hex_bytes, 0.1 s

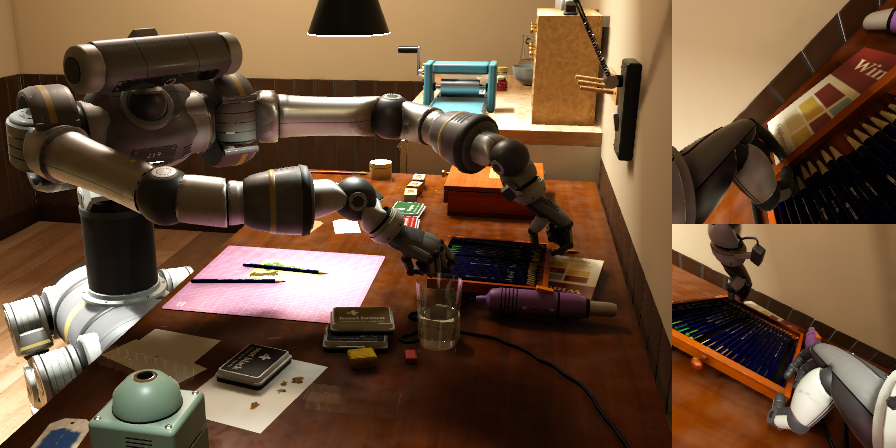R 160 509 1293, 22 94 25, 94 -14 -31, 11, tips 14 24 91, 14 58 92, 5 36 63, -9 34 54, -19 34 48. L 401 522 1427, -6 100 2, -96 -6 26, 1, tips 14 -28 90, 16 -46 92, 5 -37 53, -9 -36 47, -18 -36 42. Camera 545, 0 30 95, 100 1 0

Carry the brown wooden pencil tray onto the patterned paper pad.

78C7AD764800800800E298008008008008008008008008008007FA80E8008008007E47AC7F2800800800FFF800800800800800800800800800800800800800800800
